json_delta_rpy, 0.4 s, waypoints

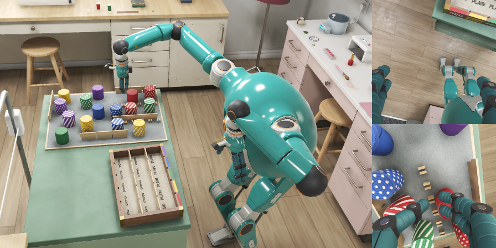R 462 -513 111, -3 -6 -100, -46 -88 7, 13, tips 0 -16 145, 12 15 146, -12 15 146. L 330 251 248, -1 -1 -100, 0 -100 1, 126, tips 0 75 145, 12 -74 147, -12 -74 147. Base. Camera 953 1077 1242, -37 -69 -63, -90 43 6

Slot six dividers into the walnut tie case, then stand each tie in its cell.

{"right": {"position": {"x": -12.8, "y": -97.3, "z": -1.7}, "rotation": {"roll": 0.0, "pitch": -0.1, "yaw": 13.6}, "thumb": {"thumb_x": 0.0, "thumb_y": 0.3, "thumb_z": 0.0}, "index": {"index_x": 0.0, "index_y": 0.6, "index_z": 0.0}, "middle": {"middle_x": 0.0, "middle_y": 0.6, "middle_z": 0.0}}, "left": {"position": {"x": 0.2, "y": 0.1, "z": 0.0}}, "base": {"forward": 0.0, "left": 0.1, "turn_left": 0.0}}
